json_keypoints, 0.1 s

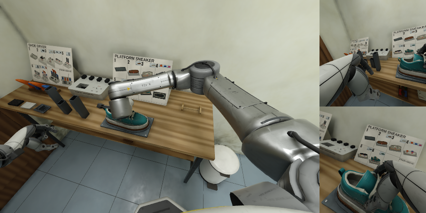R 629 86 100, 21 29 -93, 91 -42 7, 74, tips 11 7 134, 26 99 136, 7 96 136, -12 94 131. L 481 351 171, 32 -34 -89, -94 -25 -24, 31, tips 13 -18 134, 16 -84 135, 7 -47 80, -11 -43 71. Base. Camera 133 -15 632, 67 -16 -73, -23 -97 0
{"right": {"points": [604.1, 51.3, 212.1, 586.4, 105.9, 96.6, 672.0, 66.5, 103.5], "thumb": [11.5, 7.1, 133.8], "index": [25.7, 99.0, 135.5], "middle": [7.2, 96.5, 135.5], "ring": [-11.6, 94.1, 130.9]}, "left": {"points": [443.2, 391.3, 276.8, 457.3, 344.2, 164.4, 505.3, 357.3, 176.6], "thumb": [13.2, -17.9, 133.7], "index": [16.0, -83.7, 135.4], "middle": [7.1, -46.9, 80.5], "ring": [-10.6, -43.3, 71.2]}, "base": [0.0, 0.0, 0.000]}

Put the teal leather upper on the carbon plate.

{"right": {"points": [603.4, 49.7, 212.0, 592.5, 101.2, 97.1, 664.7, 67.9, 103.0], "thumb": [4.4, 18.7, 132.9], "index": [26.0, 96.4, 135.9], "middle": [6.5, 89.4, 135.2], "ring": [-10.6, 91.1, 130.9]}, "left": {"points": [443.3, 391.3, 276.9, 457.1, 344.1, 164.4, 505.6, 357.3, 176.7], "thumb": [13.4, -17.8, 133.7], "index": [16.0, -83.6, 135.4], "middle": [7.1, -46.9, 79.7], "ring": [-10.7, -43.9, 71.1]}, "base": [0.0, -0.1, 0.000]}
